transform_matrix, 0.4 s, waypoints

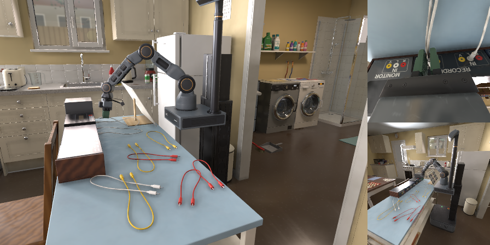R 564 -166 80, 17 2 -99, -9 100 0, 10. Base. Camera 658 1391 472, -37 -89 -28, -92 38 1
matrix: -0.982 -0.086 0.168 0.564 -0.084 0.996 0.019 -0.166 -0.169 0.005 -0.986 0.080; gripper: 0.010
base: 0.000 0.000 0.000

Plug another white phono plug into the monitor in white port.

matrix: -0.986 -0.016 0.168 0.572 -0.016 1.000 0.001 -0.234 -0.168 -0.002 -0.986 0.080; gripper: 0.000
